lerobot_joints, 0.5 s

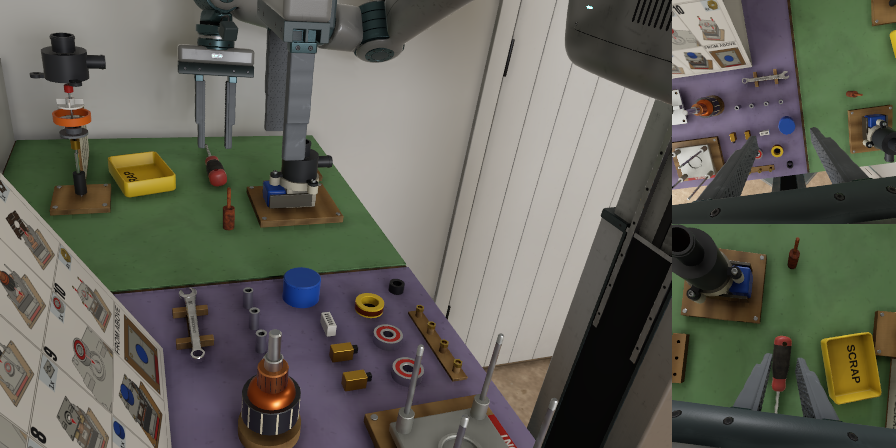R joints 22 48 -13 96 62 -100 109, 550 -448 76, 4 20 -98, 100 -5 3, 36. L joints 99 9 -104 103 95 -76 92, 523 -53 240, 0 0 -100, 1 -100 0, 80. Torso joints 870. Base. Camera 687 576 484, -31 -82 -48, -95 30 10
{"right_j1.pos": 21.9, "right_j2.pos": 47.7, "right_j3.pos": -13.4, "right_j4.pos": 96.0, "right_j5.pos": 62.0, "right_j6.pos": -100.2, "right_j7.pos": 108.9, "right_grip.pos": 28, "left_j1.pos": 98.5, "left_j2.pos": 9.2, "left_j3.pos": -103.8, "left_j4.pos": 102.5, "left_j5.pos": 95.4, "left_j6.pos": -76.2, "left_j7.pos": 92.0, "left_grip.pos": 62, "t1.pos": 870.0, "forward.pos": 0.0, "left.pos": 0.0, "turn_left.pos": 0.0}

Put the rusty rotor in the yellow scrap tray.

{"right_j1.pos": 12.7, "right_j2.pos": 37.4, "right_j3.pos": -0.1, "right_j4.pos": 98.1, "right_j5.pos": 78.9, "right_j6.pos": -91.1, "right_j7.pos": 115.3, "right_grip.pos": 28, "left_j1.pos": 98.5, "left_j2.pos": 9.2, "left_j3.pos": -103.8, "left_j4.pos": 102.5, "left_j5.pos": 95.4, "left_j6.pos": -76.3, "left_j7.pos": 91.9, "left_grip.pos": 62, "t1.pos": 870.0, "forward.pos": 0.2, "left.pos": 0.0, "turn_left.pos": 0.0}
